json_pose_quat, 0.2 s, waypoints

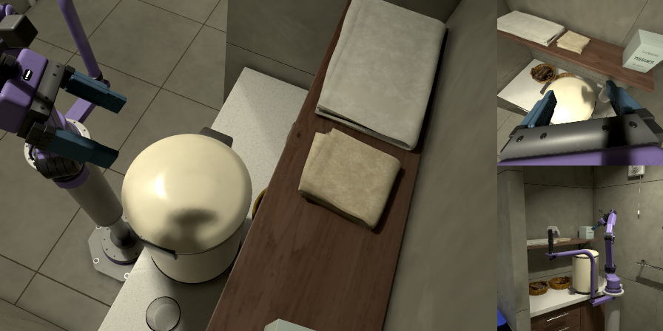R 344 -103 605, 78 25 -58, 46 -85 25, 94. Camera 580 -294 1039, -10 44 -89, 92 38 9
{"arm": {"position": [0.344, -0.103, 0.605], "rotation": [0.002, 0.845, 0.271, 0.460], "gripper": 0.094}}

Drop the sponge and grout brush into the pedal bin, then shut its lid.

{"done": true}
